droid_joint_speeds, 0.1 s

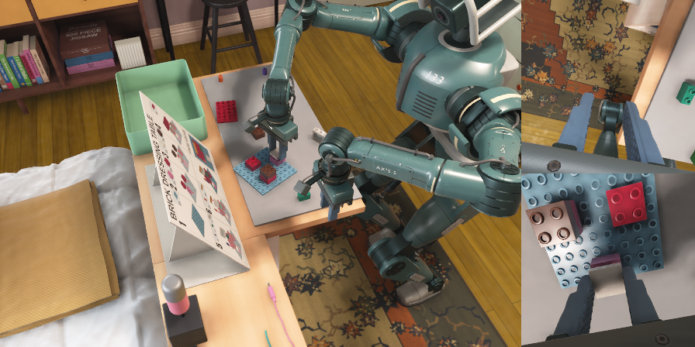R joints 105 15 -106 82 -73 80 -140, 494 -33 54, 0 1 -100, 40 -91 -1, 30. L joints 123 48 -117 101 111 -85 49, 460 243 119, 0 0 -100, 4 -100 0, 31. Torso joints 258. Base. Camera 789 862 1028, -17 -64 -75, -96 29 -3

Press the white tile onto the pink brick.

[-0.03, 0.01, -0.02, 0.02, -0.03, -0.03, 0.01, 1.00, 0.00, 0.00, 0.00, 0.00, 0.00, 0.00, 0.00, 0.72, 0.000, 0.000, 0.000, 0.00]
